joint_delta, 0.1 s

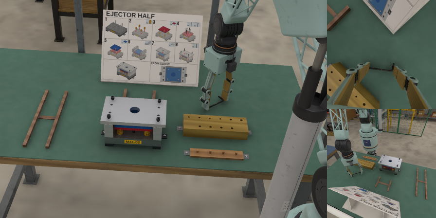R joints -8 46 106 0 28 -22, 782 104 33, 1 0 -100, 49 -87 0, 94. Torso joints 163. Base. Camera -533 551 1069, 77 -14 -63, -14 -99 5

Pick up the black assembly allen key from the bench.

R502495484507538508490 B500500500
